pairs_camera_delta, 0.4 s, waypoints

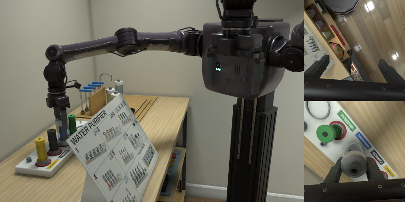R -377 88 1182, 3 95 31, 65 22 -72, 52. L 196 -41 692, 2 95 32, 68 22 -70, 110. Base. Camera 1363, -2 -95 -32

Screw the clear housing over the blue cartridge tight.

R: position x=+0 y=+0 z=+1 rotation rx=+1.5 ry=+42.7 rz=+14.2 grip=-10 | L: position x=+0 y=+0 z=+0
